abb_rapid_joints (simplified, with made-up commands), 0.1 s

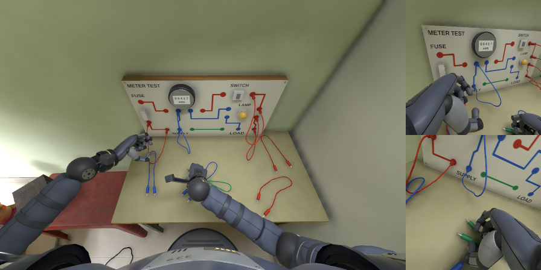R joints 8 7 -58 103 -19 -76 76, 403 59 22, 5 26 -97, 98 -18 0, 15, tips 17 26 106, 17 68 107, 7 44 74, -10 41 66, -21 39 59. L joints -15 50 -4 124 60 -31 30, 450 202 191, 19 -67 -72, -97 0 -26, 17, tips 17 -24 107, 17 -69 108, 6 -43 74, -10 -40 66, -21 -39 60. Torso joints 749. Base. Head 0 52. Camera 126 0 694, 62 0 -78, 0 -100 0
T_ROB_R: MoveAbsJ [8.5,7.3,-57.7,103.0,-19.4,-75.7,75.8], v10, fine, tool0;
T_ROB_R: g_MoveTo 15.3;
T_ROB_R: Set_thumb [17.1,25.7,106.4];
T_ROB_R: Set_index [17.5,68.4,107.5];
T_ROB_R: Set_middle [6.6,43.6,73.7];
T_ROB_R: Set_ring [-10.1,40.5,66.2];
T_ROB_R: Set_little [-21.0,39.3,59.4];
T_ROB_L: MoveAbsJ [-14.8,50.5,-4.3,124.4,60.3,-30.9,30.3], v10, fine, tool0;
T_ROB_L: g_MoveTo 16.7;
T_ROB_L: Set_thumb [16.9,-24.4,106.7];
T_ROB_L: Set_index [17.0,-68.9,107.7];
T_ROB_L: Set_middle [6.4,-43.5,73.9];
T_ROB_L: Set_ring [-9.9,-39.9,66.5];
T_ROB_L: Set_little [-21.4,-38.8,59.8];
Set_torso [749.4];
Set_base [0.0,0.0,0.0];
Set_head [0.0,51.6];

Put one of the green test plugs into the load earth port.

T_ROB_R: MoveAbsJ [8.0,7.3,-57.8,100.8,-20.0,-73.5,76.6], v100, fine, tool0;
T_ROB_R: g_MoveTo 9.2;
T_ROB_R: Set_thumb [17.1,29.9,106.3];
T_ROB_R: Set_index [17.5,64.3,107.5];
T_ROB_R: Set_middle [6.6,43.4,73.6];
T_ROB_R: Set_ring [-10.1,40.6,66.1];
T_ROB_R: Set_little [-21.1,39.3,59.2];
T_ROB_L: MoveAbsJ [-14.8,50.4,-4.3,124.4,60.3,-31.0,30.3], v10, fine, tool0;
T_ROB_L: g_MoveTo 17.0;
T_ROB_L: Set_thumb [17.2,-24.7,106.7];
T_ROB_L: Set_index [16.9,-68.6,107.7];
T_ROB_L: Set_middle [6.4,-43.5,74.1];
T_ROB_L: Set_ring [-9.9,-40.0,66.2];
T_ROB_L: Set_little [-20.5,-39.2,59.3];
